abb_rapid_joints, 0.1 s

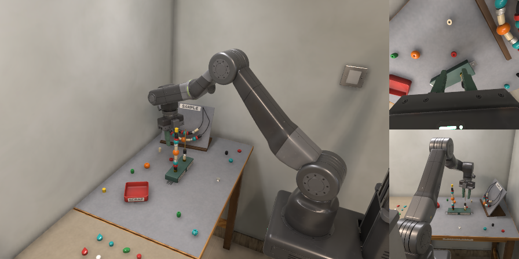R joints 13 61 53 2 76 13, 659 -197 105, -14 7 -99, -45 -89 0, 34. Torso joints 443. Base. Camera 162 775 748, 33 -82 -47, -91 -40 5
MoveAbsJ [13.0,60.6,52.6,2.3,75.6,13.3], vmax, fine, tool0;
g_MoveTo 34.4;
Set_torso [442.6];
Set_base [0.0,0.0,0.0];

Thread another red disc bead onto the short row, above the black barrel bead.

MoveAbsJ [14.2,65.2,45.6,5.5,82.9,19.5], vmax, fine, tool0;
Set_base [-0.2,0.1,0.0];
